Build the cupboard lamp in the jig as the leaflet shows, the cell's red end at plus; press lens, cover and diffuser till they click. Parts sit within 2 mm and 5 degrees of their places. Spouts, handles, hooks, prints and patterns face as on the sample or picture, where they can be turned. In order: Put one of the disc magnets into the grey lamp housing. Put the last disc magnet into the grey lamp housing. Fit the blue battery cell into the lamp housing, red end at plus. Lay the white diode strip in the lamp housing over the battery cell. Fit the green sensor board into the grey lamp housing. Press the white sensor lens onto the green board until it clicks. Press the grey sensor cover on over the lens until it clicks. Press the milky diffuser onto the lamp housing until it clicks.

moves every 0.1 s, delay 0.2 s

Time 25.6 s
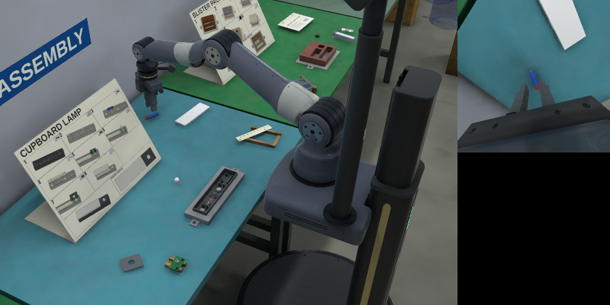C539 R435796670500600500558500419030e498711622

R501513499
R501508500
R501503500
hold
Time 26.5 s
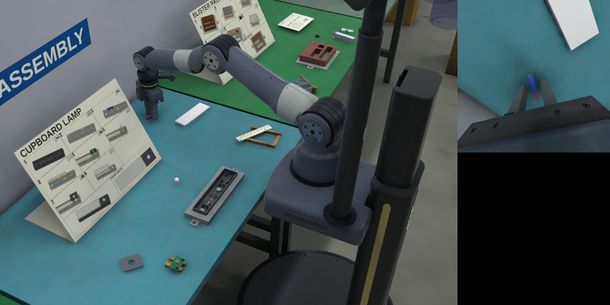C539 R435804670500600500559500419030e497715622

hold
hold
hold
hold
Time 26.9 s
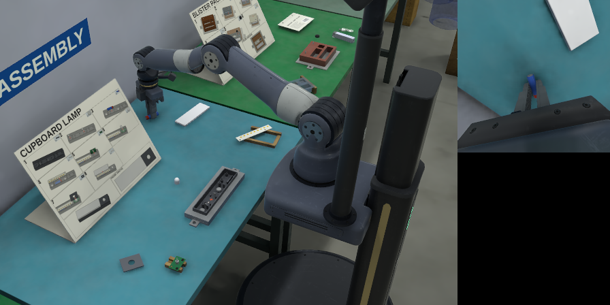C539 R435804670500600500559499419013e497715622

hold
R500491499
R502481497500497500500
R507470487500486501500
R513465474500473501500
R520467459499460500500
R525475450499451500500
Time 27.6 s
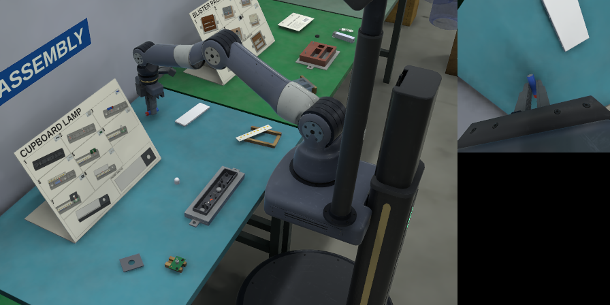C539 R436797668500600500566500425013e498707620

R526483448499447500500
R526489450499446500500
R524493453498446499500
R523495456498446499500
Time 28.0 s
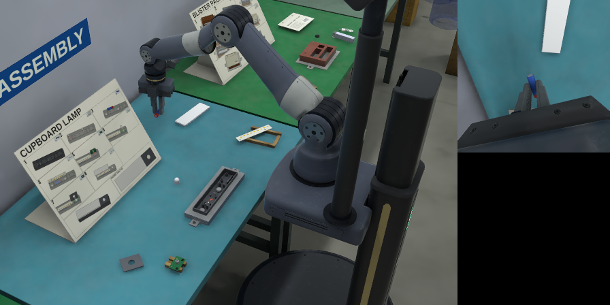C539 R445786648499600499599500483013e506684609

R523497456499446499500
R523497457499447499500
R523497457499446499500
R522498457499445499500
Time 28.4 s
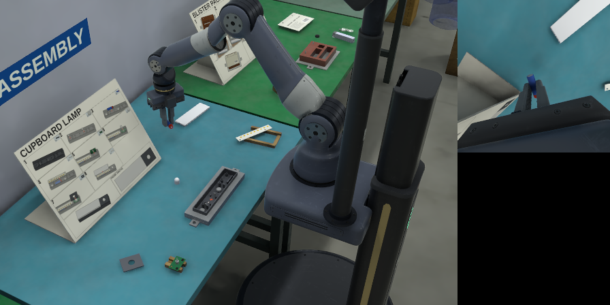C539 R454784628502600498581500559013e511672599

R522499457500446499500
R523500456500446498500
R525500454500446498500
R526501451500446499500
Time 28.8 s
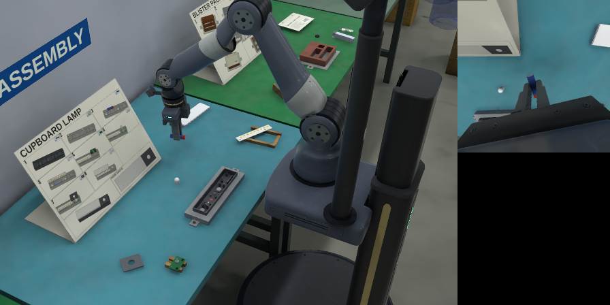C539 R464784609504600500513499599013e516665588

R527502447500448499500
R529503441500451499500
R530506439500462499500
R530509442500476500500
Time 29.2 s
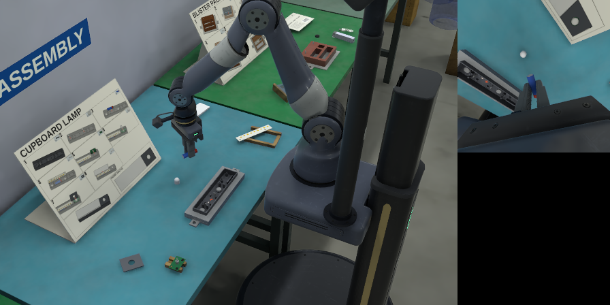C539 R474784588505600505438499578013e522659577

R525514451499489500500
R519518463
R511519479
R504516493
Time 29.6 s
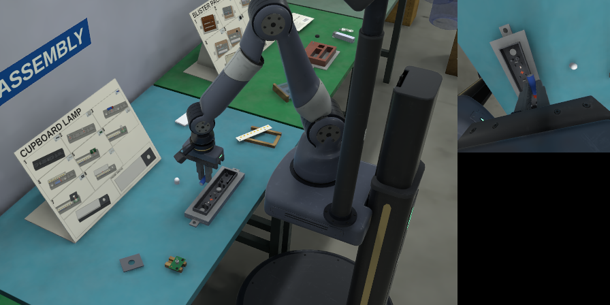C539 R486788564503600507412499547013e526657564

R500509500
hold
hold
hold
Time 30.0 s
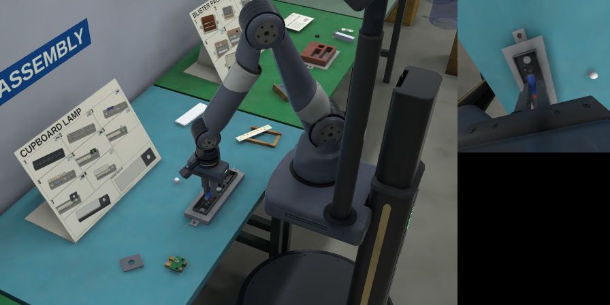C539 R489795558503600506412500547013e522660561

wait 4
R501500502
hold
hold
R500499500
hold
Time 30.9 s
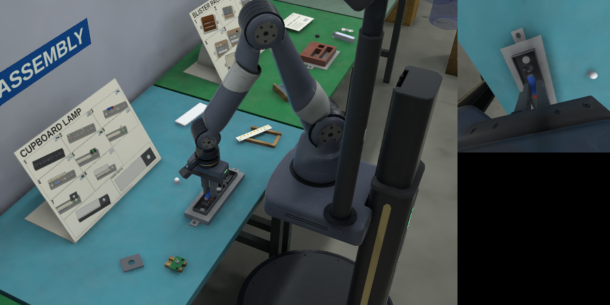C539 R489795558503600506412500547013e521660561

hold
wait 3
R502502501500499500500
R502505501
R502506500
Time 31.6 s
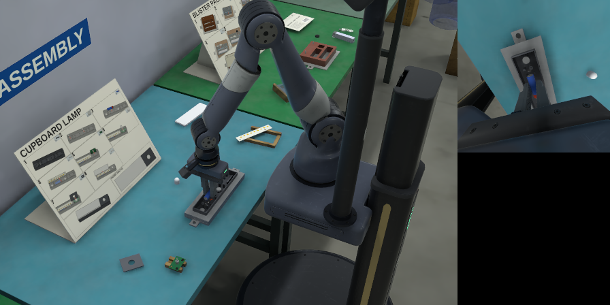C539 R489795558503600506412500547013e521660561

R501505500
R501504501
R500503501
R500502500
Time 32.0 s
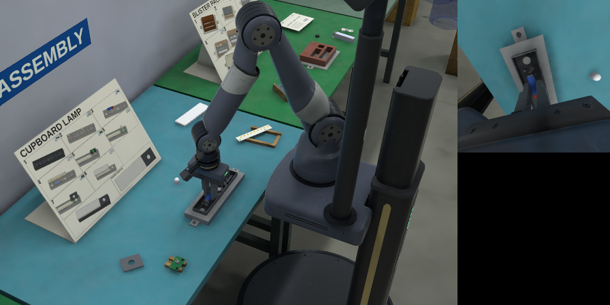C539 R489797558503600506412500547013e519661560

R500502499
R501503500
R501503501
R501504501
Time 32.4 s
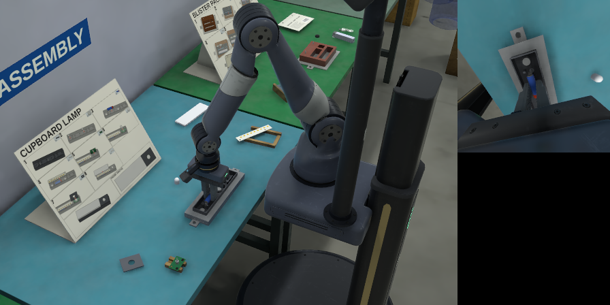C539 R489799558503600506412500547013e518662560

R501506501
R501506501
R501506501
R501507501
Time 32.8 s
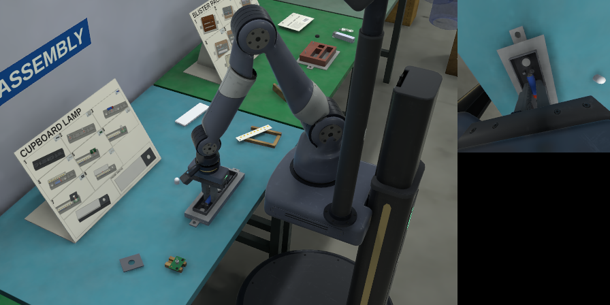C539 R489800558503600506411500547013e517663560

R501508501
hold
hold
R501503501500500500510
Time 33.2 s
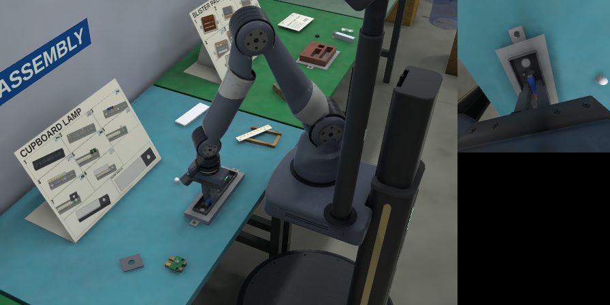C539 R489801558503600506412500547013e516664560

R501500501500500500506
hold
hold
hold
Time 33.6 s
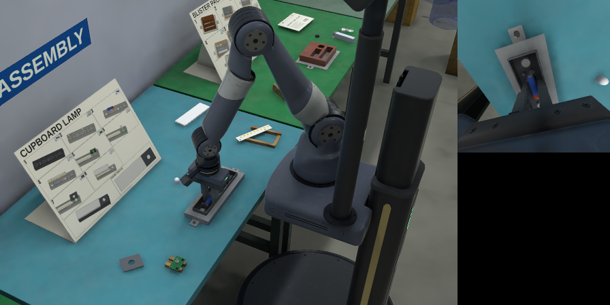C539 R489802558503600506412500547019e515664559

hold
R500499500
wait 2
R501499501
R501498501
R501493501
R501488500
R501486500
